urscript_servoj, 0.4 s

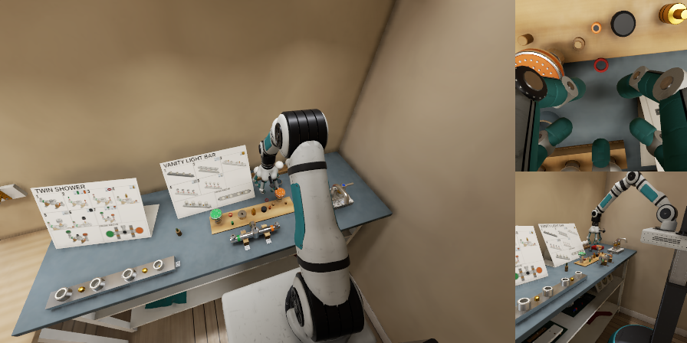R joints 8 45 94 0 41 -37, 627 -81 119, 0 0 -100, 87 48 0, 55, tips 0 -35 146, 34 -11 146, 21 29 147, -21 29 147, -34 -11 146. Torso joints 863. Base. Camera 20 161 911, 66 -21 -72, -30 -95 0
servoj([0.1419, 0.7864, 1.6420, -0.0012, 0.7145, -0.6473])
rq_move(166)
set_thumb([0.000, -0.035, 0.146])
set_index([0.034, -0.011, 0.146])
set_middle([0.021, 0.029, 0.147])
set_ring([-0.021, 0.029, 0.147])
set_little([-0.034, -0.011, 0.146])
set_torso([0.863])
set_base([0.000, 0.000, 0.0000])

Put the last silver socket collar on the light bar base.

servoj([0.1406, 0.7860, 1.6425, -0.0019, 0.7143, -0.6454])
set_middle([0.021, 0.028, 0.147])
set_ring([-0.021, 0.028, 0.146])
set_base([0.000, -0.087, 0.0001])
